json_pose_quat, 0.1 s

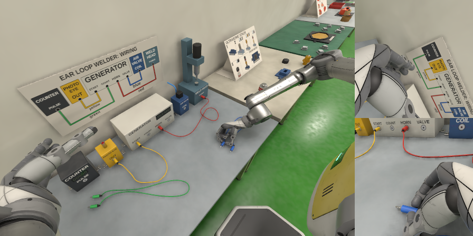R 460 -126 6, -15 65 -75, 99 16 -6, 2, tips 17 37 121, 19 63 122, 7 47 79, -11 43 70. L 535 385 475, 62 -77 -14, -66 -61 44, 104, tips 9 10 133, 25 -112 135, 6 -113 135, -11 -113 131. Base. Camera 242 347 704, 54 -45 -71, -69 -72 -7
{"right": {"position": [0.460, -0.126, 0.006], "rotation": [0.287, -0.614, -0.704, -0.211], "gripper": 0.002, "thumb": [0.017, 0.037, 0.121], "index": [0.019, 0.063, 0.122], "middle": [0.007, 0.047, 0.079], "ring": [-0.011, 0.043, 0.070]}, "left": {"position": [0.535, 0.385, 0.475], "rotation": [0.411, 0.736, -0.162, 0.513], "gripper": 0.104, "thumb": [0.009, 0.010, 0.133], "index": [0.025, -0.112, 0.135], "middle": [0.006, -0.113, 0.135], "ring": [-0.011, -0.113, 0.131]}, "base": [0.000, 0.000, 0.000]}

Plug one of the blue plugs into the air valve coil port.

{"right": {"position": [0.463, -0.126, 0.004], "rotation": [0.279, -0.615, -0.704, -0.219], "gripper": 0.000, "thumb": [0.017, 0.042, 0.120], "index": [0.019, 0.059, 0.120], "middle": [0.007, 0.047, 0.078]}, "left": {"position": [0.534, 0.385, 0.475]}}
